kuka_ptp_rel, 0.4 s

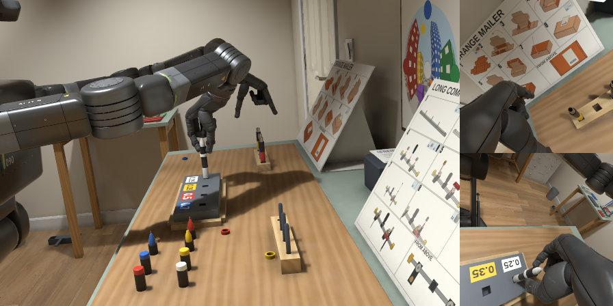R joints 99 -5 -81 44 123 -95 -82, 495 99 120, 0 0 -100, -70 71 0, 11, tips 15 28 124, 15 66 125, 6 43 74, -10 40 66, -21 39 60. L joints 97 53 -74 67 76 -70 13, 644 418 139, 0 0 -100, -100 0 0, 71, tips 16 12 123, 16 -104 124, 6 -44 74, -10 -40 66, -22 -39 60. Torso joints 232. Base. Camera 581 -996 371, -2 97 -24, 100 0 -10

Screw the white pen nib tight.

R: PTP_REL {A1 -0.02, A2 1.87, A3 -0.41, A4 3.39, A5 0.18, A6 3.09, A7 4.34}
R: GRIP(4.4)
R: SET_thumb({thumb_x 0.2, thumb_y 4.1, thumb_z 0.0})
R: SET_index({index_x 1.0, index_y -4.7, index_z 0.2})
L: GRIP(71.4)
